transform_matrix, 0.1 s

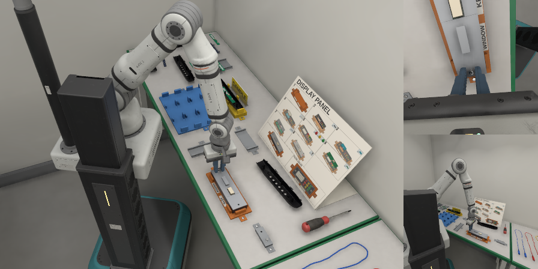R -20 -378 48, 0 0 -100, -41 91 0, 15. Base. Camera -924 -444 1127, 70 10 -70, 15 -99 0
matrix: -0.912 -0.411 -0.001 -0.020 -0.411 0.912 -0.002 -0.378 0.002 -0.001 -1.000 0.048; gripper: 0.015
base: 0.000 0.000 0.000

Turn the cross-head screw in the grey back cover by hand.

matrix: -0.572 -0.820 -0.002 -0.020 -0.820 0.572 0.003 -0.378 -0.001 0.003 -1.000 0.048
